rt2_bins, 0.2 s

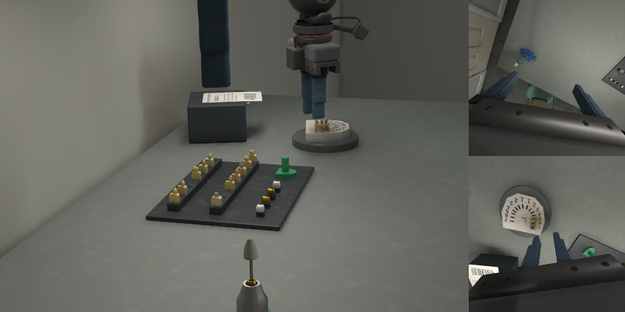R 617 -639 82, 0 0 -100, -35 94 0, 26. L 773 71 319, 0 0 -100, 0 -100 0, 110. Base. Camera 762 698 437, 0 -95 -31, -100 1 -4

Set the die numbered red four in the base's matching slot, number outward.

0 143 142 128 128 128 155 195 128 128 128 128 128 128 0 128 128 128
